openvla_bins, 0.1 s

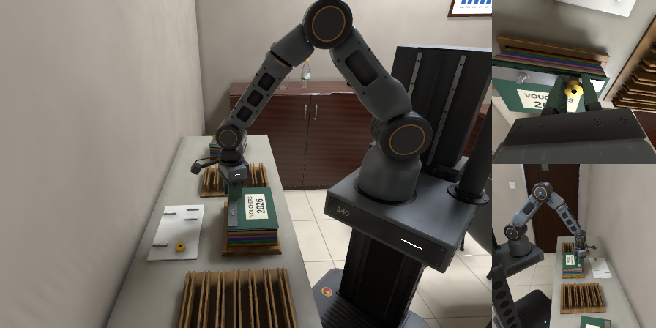R -40 85 843, 1 89 46, -38 -42 82, 27. Base. Camera 569, -1 -89 -46

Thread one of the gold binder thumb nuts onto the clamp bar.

128 128 128 128 134 131 114 128 128 128
